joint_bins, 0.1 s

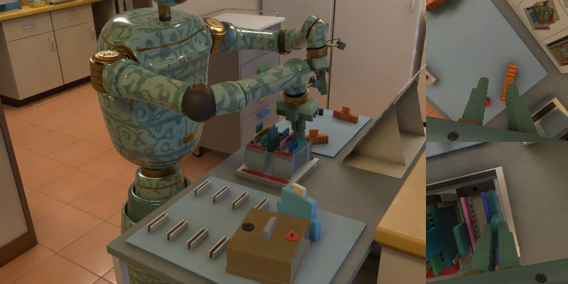R joints 94 6 -82 77 -123 98 -50, 528 61 143, 0 24 -97, 100 -1 0, 6. L joints 74 59 -49 114 129 -142 -43, 484 335 190, 14 10 -98, 58 -81 0, 24. Torso joints 261. Base. Camera 1043 -1094 725, -53 73 -43, 82 57 -5

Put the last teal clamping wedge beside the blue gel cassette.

128 128 128 127 128 128 128 0 128 128 128 128 128 128 128 55 128 128 128 128
